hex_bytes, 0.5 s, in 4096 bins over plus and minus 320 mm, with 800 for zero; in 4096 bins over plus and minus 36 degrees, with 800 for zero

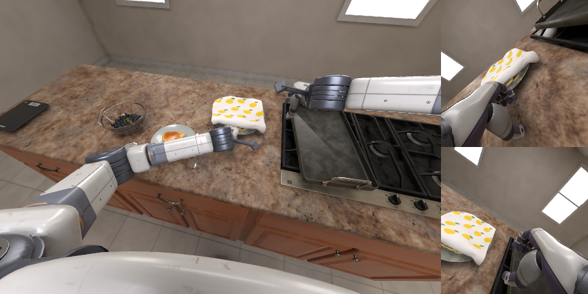R 241 376 475, -4 96 27, 23 -26 94, 56, tips 15 11 124, 21 82 125, 4 82 125, -12 82 121, -28 85 109. L 51 570 463, 3 99 13, -24 14 -96, 55, tips 15 -12 125, 21 -82 126, 4 -82 125, -13 -82 122, -27 -85 110. Base. Head 9 52. Camera 1507, 0 78 62, 100 0 0

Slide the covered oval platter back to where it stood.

8008008008008008006AA8008008008008008008008008008008008008008008008027AA8117FF7FB7E46C9800800800800800800800800800800800800800800800800800800800800
